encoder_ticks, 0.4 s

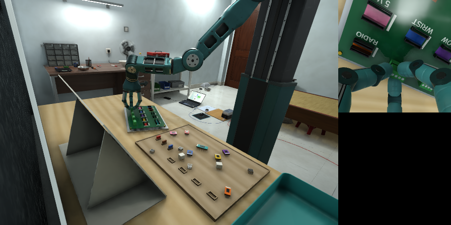R joints 28 31 58 -37 -76 -104, 491 -283 49, 3 2 -100, 14 99 3, 8, tips 0 -12 151, 12 7 152, -11 6 152. Torso joints 761. Base. Camera 681 582 400, -40 -83 -39, -91 41 7
2364,2403,2706,1632,1184,865,8,0,-12,151,12,7,152,-11,6,152,761,0,0,2048

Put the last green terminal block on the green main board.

2364,2408,2681,1629,1200,877,12,0,6,141,-15,-8,131,17,-9,131,761,0,0,2048
